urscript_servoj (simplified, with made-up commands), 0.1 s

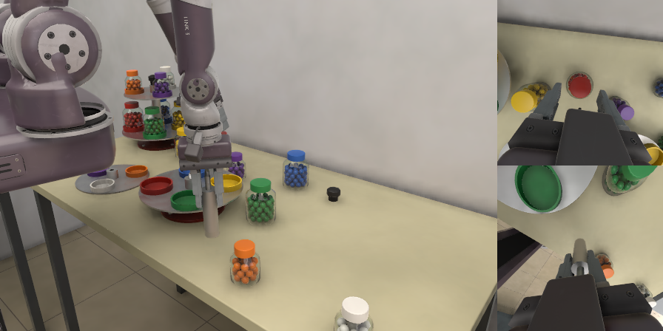R joints -4 7 61 110 36 1 -94, 293 -172 128, 3 1 -100, 87 -49 2, 29. L joints 8 43 29 81 -1 6 1, 560 262 130, 35 5 -93, 15 -99 0, 70. Torso joints 832. Base. Camera -46 -817 493, 52 77 -38, 83 -56 -2
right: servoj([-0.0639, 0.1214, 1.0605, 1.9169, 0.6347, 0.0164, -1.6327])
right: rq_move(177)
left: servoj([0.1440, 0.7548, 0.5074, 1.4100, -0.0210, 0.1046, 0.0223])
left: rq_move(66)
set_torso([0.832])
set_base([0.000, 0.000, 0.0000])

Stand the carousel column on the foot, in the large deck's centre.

right: servoj([-0.1403, 0.2805, 0.7693, 2.0781, 0.4686, 0.0046, -1.5471])
right: rq_move(204)
left: servoj([0.1437, 0.7581, 0.5071, 1.4097, -0.0240, 0.1010, 0.0254])
set_torso([0.834])
set_base([0.000, 0.000, 0.0002])
